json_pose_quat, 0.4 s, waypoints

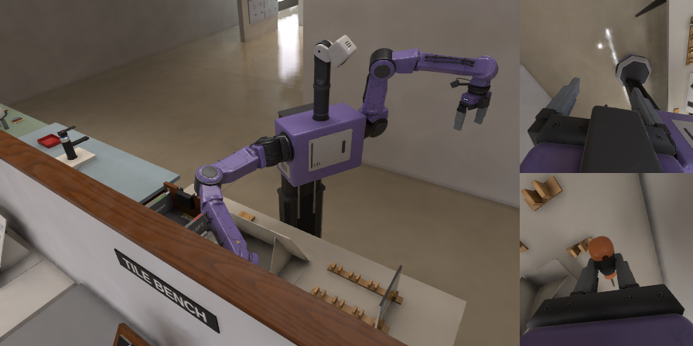R 488 -524 163, -6 -2 -100, 24 -97 0, 33. L 345 465 499, 0 0 -100, 0 -100 0, 94. Base. Camera 1181 -706 1157, -77 29 -56, 39 92 -6
{"right": {"position": [0.488, -0.524, 0.163], "rotation": [0.004, 0.992, 0.123, -0.030], "gripper": 0.033}, "left": {"position": [0.345, 0.465, 0.499], "rotation": [0.001, -1.000, 0.000, -0.001], "gripper": 0.094}, "base": [0.000, 0.000, 0.000]}

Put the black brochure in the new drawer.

{"right": {"position": [0.485, -0.538, 0.066], "rotation": [0.052, 0.948, 0.242, -0.201], "gripper": 0.022}, "left": {"position": [0.345, 0.466, 0.499]}}
